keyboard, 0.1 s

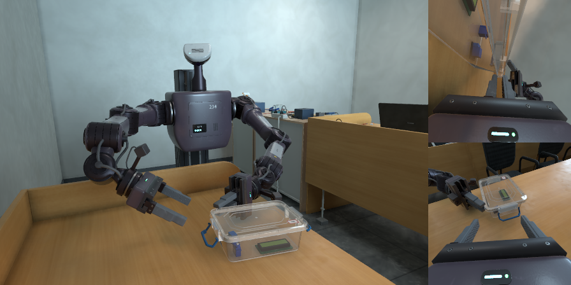R -81 283 601, 87 50 0, -1 0 -100, 94. L 4 310 658, -65 7 -76, -4 -100 -6, 10. Camera 1123, -1 20 98, 100 3 0

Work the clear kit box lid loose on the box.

L> d3 w5 e3 x10
